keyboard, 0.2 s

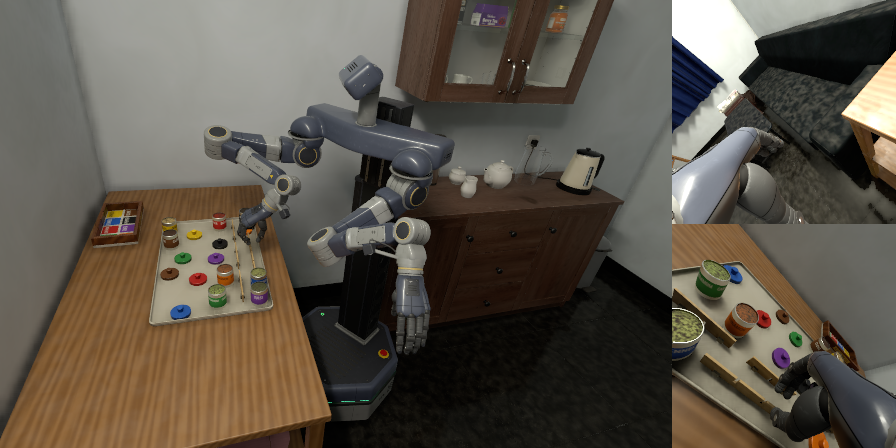R -221 738 1111, -5 99 13, -95 0 -30, 18, tips 15 30 124, 23 63 125, 6 63 125, -10 40 67, -21 39 60. L 210 671 669, 0 100 0, -2 0 100, 96, tips 15 12 123, 21 -106 124, 4 -106 125, -13 -107 122, -28 -104 102. Base. Camera 817, 4 50 86, 100 -9 0

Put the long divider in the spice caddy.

R> a3 f4 s1
